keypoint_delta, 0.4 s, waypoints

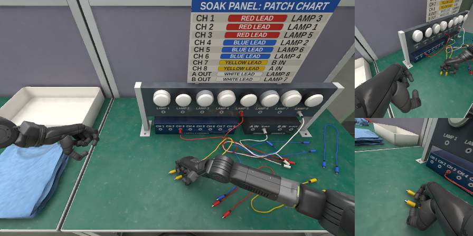R 14 676 289, -36 91 -20, -48 0 87, 13, tips 17 27 106, 17 67 108, 6 43 74, -10 40 66, -22 39 60. L -273 458 282, 46 86 -21, -32 -6 -95, 13, tips 17 -27 106, 18 -66 108, 6 -43 75, -10 -40 66, -22 -39 60. Base. Head 0 47. Camera 1485, 0 73 68, 100 0 0

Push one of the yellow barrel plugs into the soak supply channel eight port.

R499517502502499496498499504i500500500m500500500r500500500l500501499 L501500499499499498501499506t500500500i500500500m501500500r500500500l501500500 B500499500
